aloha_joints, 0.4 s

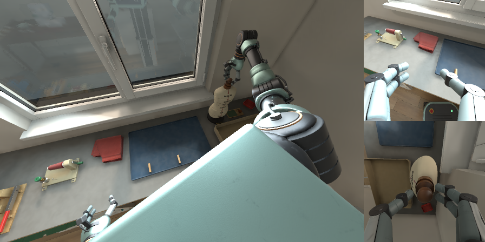R joints 36 56 57 44 -105 -14, 468 -666 404, 0 1 -100, 97 -23 0, 43, tips 0 -31 145, 12 29 147, -12 29 147. L joints -57 6 137 0 -29 95, 304 240 272, 77 -3 -63, -3 -100 1, 63, tips 0 41 145, 12 -39 146, -12 -40 146. Torso joints 916. Base. Head -35 56. Camera 110 -43 905, 46 -32 -83, -57 -82 0
[-1.001, 0.098, 2.388, 0.000, -0.498, 1.653, 0.50, 0.000, 0.041, 0.145, 0.012, -0.039, 0.146, -0.012, -0.040, 0.146, 0.634, 0.978, 1.003, 0.770, -1.829, -0.242, 0.34, 0.000, -0.031, 0.145, 0.012, 0.029, 0.147, -0.012, 0.029, 0.147, 0.916, 0.000, 0.000, 0.000, -0.611, 0.977]

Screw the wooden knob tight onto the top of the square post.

[-1.001, 0.096, 2.388, 0.001, -0.499, 1.651, 0.50, 0.000, 0.041, 0.145, 0.012, -0.040, 0.146, -0.012, -0.040, 0.146, 0.648, 0.967, 0.980, 0.750, -1.829, -1.162, 0.34, 0.000, -0.031, 0.145, 0.012, 0.030, 0.147, -0.012, 0.030, 0.147, 0.916, 0.000, 0.000, 0.000, -0.611, 0.977]
